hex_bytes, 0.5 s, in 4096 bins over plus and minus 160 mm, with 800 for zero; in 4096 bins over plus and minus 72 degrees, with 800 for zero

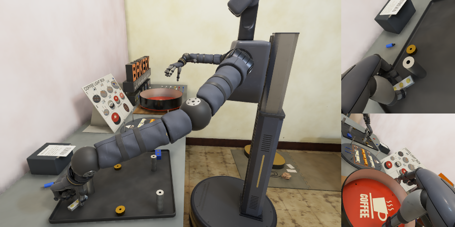R 23 296 1470, -28 90 -33, -57 -44 -69, 96, tips 15 -12 123, 21 106 124, 4 106 125, -13 107 122, -28 104 102. L -295 484 473, -2 100 1, 88 2 -48, 8, tips 15 -29 125, 16 -60 126, 6 -44 74, -10 -40 66, -22 -39 59. Base. Camera 504, 0 37 93, 100 0 0

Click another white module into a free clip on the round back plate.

8008008008008008000008008008008008008008008008008008008008008008008027F7662800800800FFF80B7827D581786E7CA8018007D88018007D980A8027E1800800800
